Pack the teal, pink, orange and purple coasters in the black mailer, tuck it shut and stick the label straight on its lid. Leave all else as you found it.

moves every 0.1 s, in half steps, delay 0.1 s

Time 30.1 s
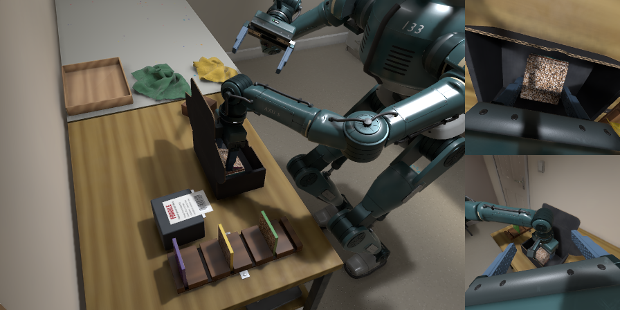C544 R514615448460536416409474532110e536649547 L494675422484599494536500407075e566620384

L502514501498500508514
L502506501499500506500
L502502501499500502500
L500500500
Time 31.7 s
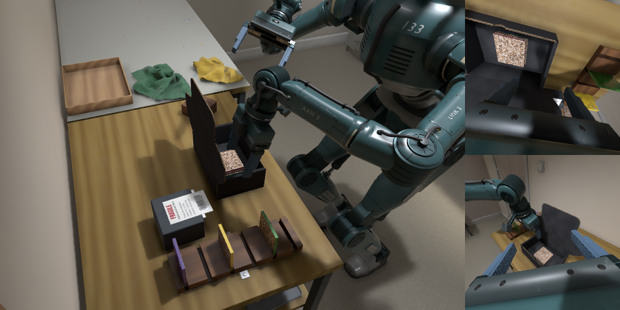C544 R514615448460536416409474532110e536649547 L505654397471595488536500407089e579613361

L521502396499500506500e564502448
L510506396496500507500e554502461
L492510394496498507500e543502472
L472514399496500507500e523500486
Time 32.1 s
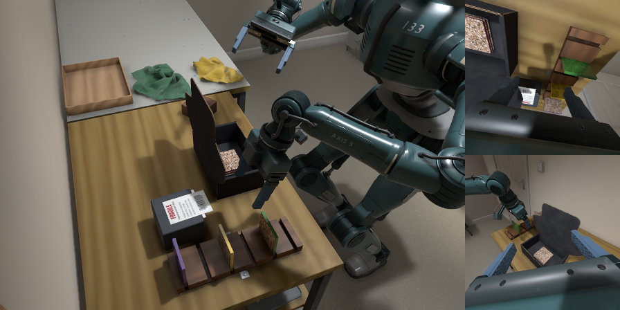C544 R514615448460536416409474532110e536649547 L508654374466593487536500407089e593613349

L447512409497500510500
L428508421497500510500
L414508434495500509500
L409506442495500509500
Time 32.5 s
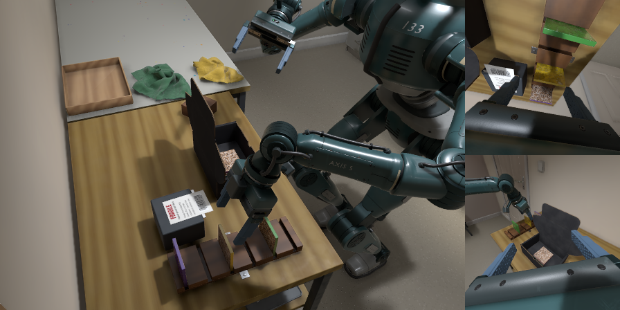C544 R514615448459536416409474533110e536649547 L496657355460591485536500407089e593613350

L413506454497500510500
L423506465497500510500
L444504477496500507500
L465502488497500505500
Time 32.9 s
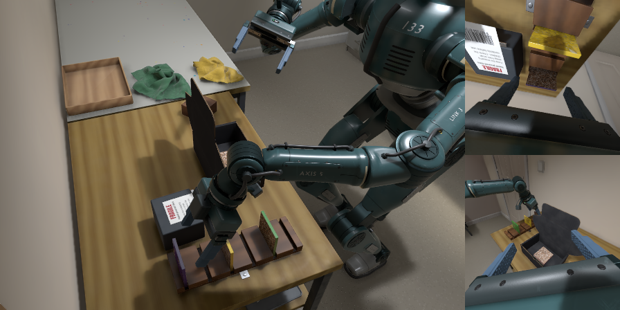C544 R514615448459536416409474533110e536649547 L478658345455588483536500407089e579613361

L483500494
hold
hold
hold
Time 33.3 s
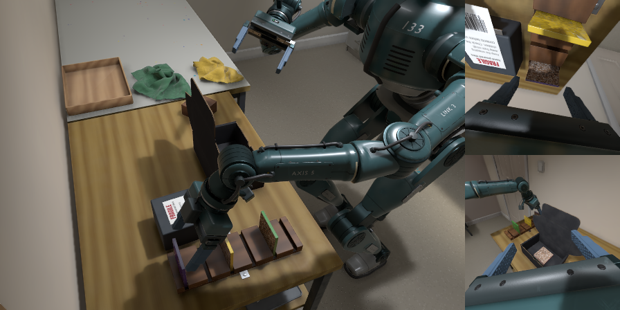C544 R514615448459536416409474532110e536649547 L475658344454587482536500407089e575612366

L496522500
L493544500
L491552499
L492546498499498502482
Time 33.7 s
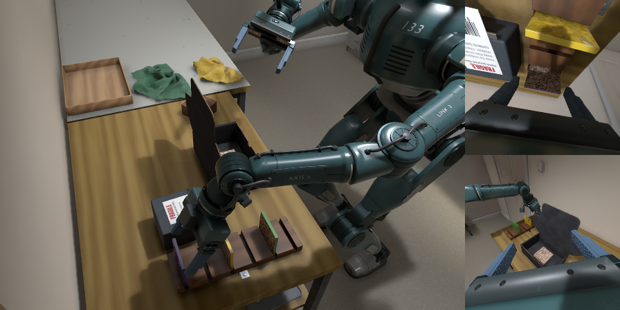C544 R514615448460536416409474532110e536649547 L474664344453587482536500407089e574614368

L497530498
L498514499500500500500
hold
hold
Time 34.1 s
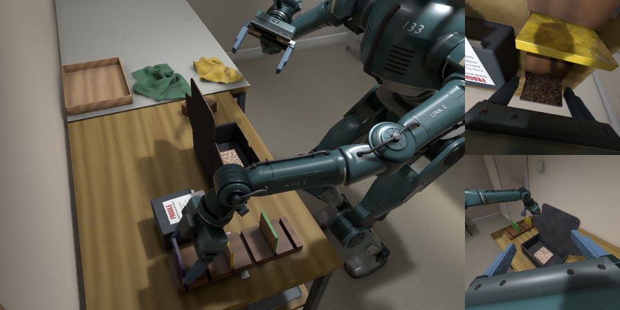C544 R514615448459536416409474532110e536649547 L473670343453586482537500407089e572617371

hold
hold
hold
hold
L500482500500500500495
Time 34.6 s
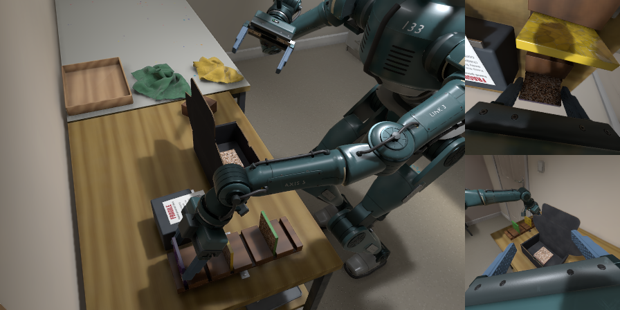C544 R514615448460536416409474532110e536649547 L473670343453586481537500407075e572617371

L502464501
L505438503501500498500
L512422507503500495500e506458478
L532416520503500490500
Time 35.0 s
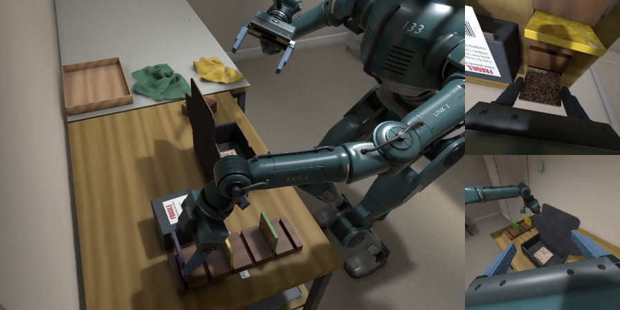C544 R514615448460536416409474532110e536649547 L474663344454587482537500407075e573614369

L553424532506500487500
L566434542506500487500
L569442552506500487500
L572450558506500487500
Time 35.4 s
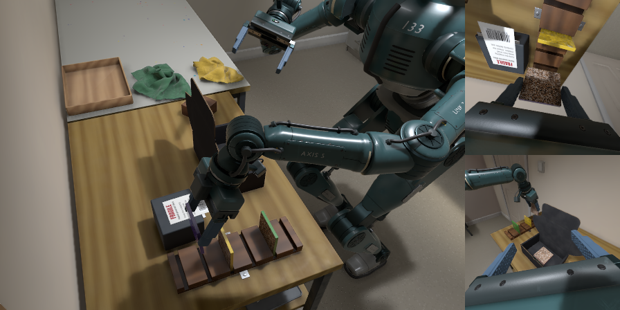C544 R514615448460536416409474532110e536649547 L482648349460590484537500407075e580607359

L571456564506500487500
L567466574506500487500e524484480
L560476583506500487500
L544492593506500487500
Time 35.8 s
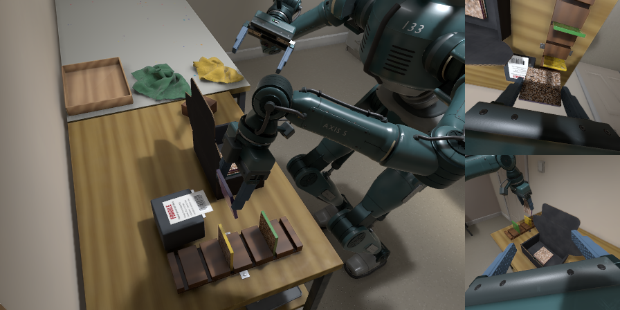C544 R514615448460536416409474532110e536649547 L499637364469594487537500407075e587604353

L528504601506502490500
L514518604506502490500
L503526603506500490500
L493532601503500490500
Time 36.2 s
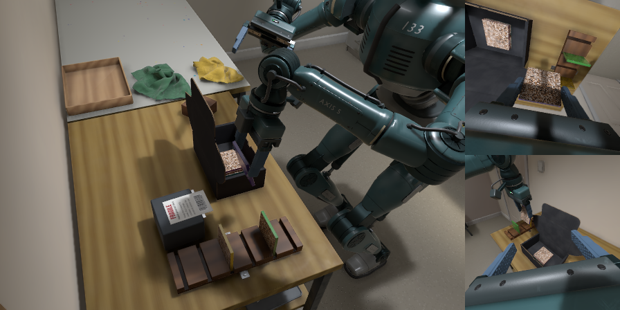C544 R514615448460536416409474532110e536649546 L506637385477597491536500407075e583604356

L486534599503500490500e450506556
L483534597503500490500e456506557
L482534595505500491500
L482532583504500493500
